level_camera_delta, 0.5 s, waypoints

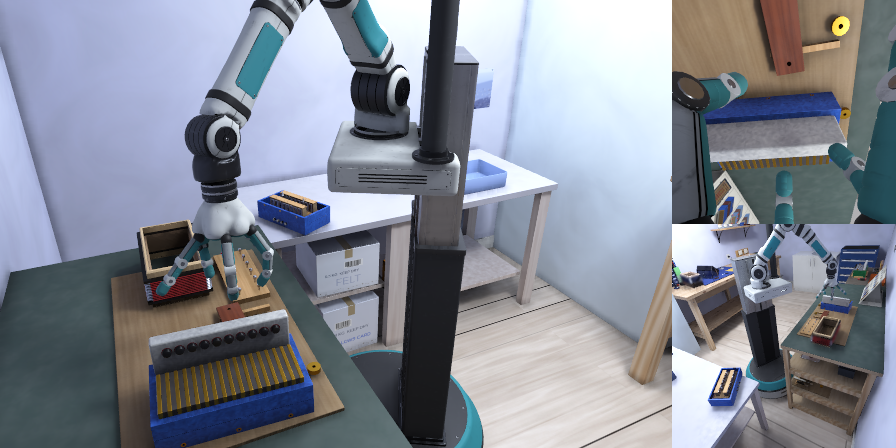R -190 483 762, 4 99 -13, 77 -12 -63, 97, tips 0 -62 147, 112 -37 129, 32 44 147, -32 44 147, -113 -37 129. Base. Camera 1510, 0 44 90, 100 1 0

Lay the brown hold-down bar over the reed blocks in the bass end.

R487517434495560487470t500518500i500500500m491488500r509487500l501500500 B500500500
